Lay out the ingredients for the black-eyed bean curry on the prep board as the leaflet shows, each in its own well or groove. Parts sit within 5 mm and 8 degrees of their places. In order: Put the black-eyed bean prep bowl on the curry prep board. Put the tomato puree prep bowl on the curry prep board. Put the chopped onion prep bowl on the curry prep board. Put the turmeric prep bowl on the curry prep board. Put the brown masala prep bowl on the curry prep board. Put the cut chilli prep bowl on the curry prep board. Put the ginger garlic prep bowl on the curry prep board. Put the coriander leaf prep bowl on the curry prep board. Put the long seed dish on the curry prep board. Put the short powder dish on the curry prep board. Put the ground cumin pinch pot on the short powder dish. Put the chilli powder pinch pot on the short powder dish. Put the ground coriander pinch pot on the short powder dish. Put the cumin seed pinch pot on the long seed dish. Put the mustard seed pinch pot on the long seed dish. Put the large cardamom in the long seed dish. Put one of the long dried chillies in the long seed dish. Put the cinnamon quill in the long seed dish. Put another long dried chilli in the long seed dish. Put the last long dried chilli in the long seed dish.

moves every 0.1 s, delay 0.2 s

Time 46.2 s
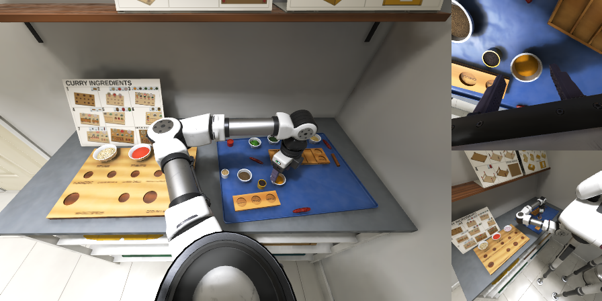C548 R552627336500600500577501564071e462574331 E500548

R500511499
R499517499
R499520500
R500518500
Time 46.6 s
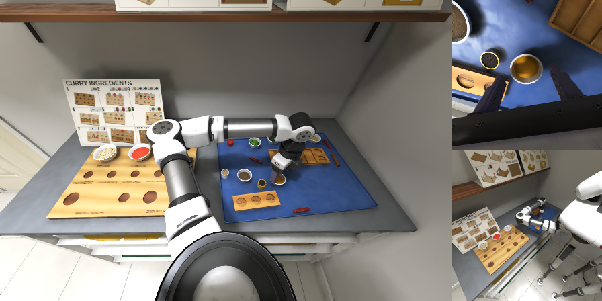C548 R552629336501600500577499564071e461576330 E500548

R500513500
R500507500
R500503500
hold
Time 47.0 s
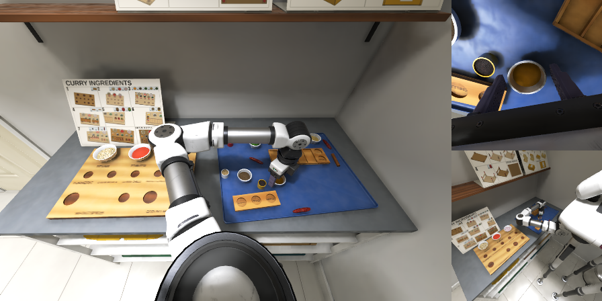C548 R552636336501600500577499564071e461579330 E500548

R500500500500500500481
hold
hold
hold
hold
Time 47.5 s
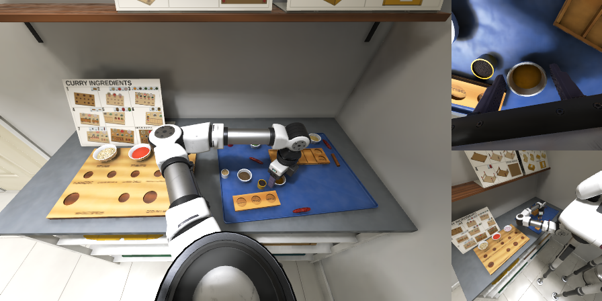C548 R552637336501600500577499564071e461579330 E500548

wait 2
R500500499500500500493
R500500499500500500504
R500500500
hold
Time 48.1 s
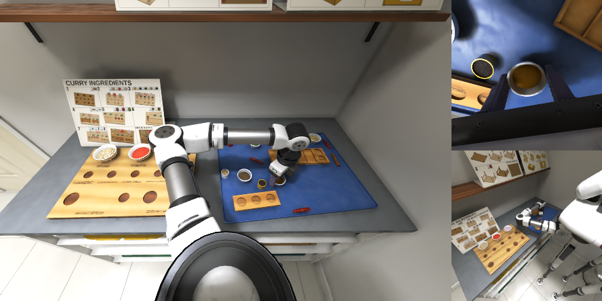C548 R552637336501600500577499564056e461579330 E500548

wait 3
R500490500
R499479500e500494500
R496465500
R490459500500499500500
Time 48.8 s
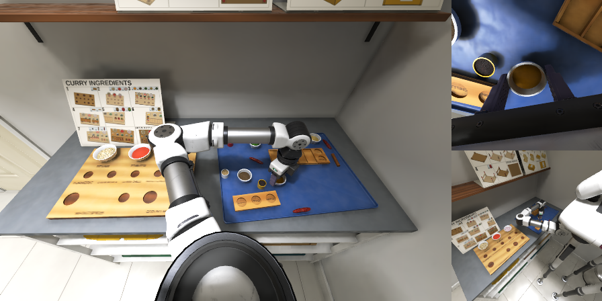C548 R552635336501600501577499564056e461579330 E500548

R474464502500496500500
R458477502499494500500
R447489503499493500500
R444497502500493500500
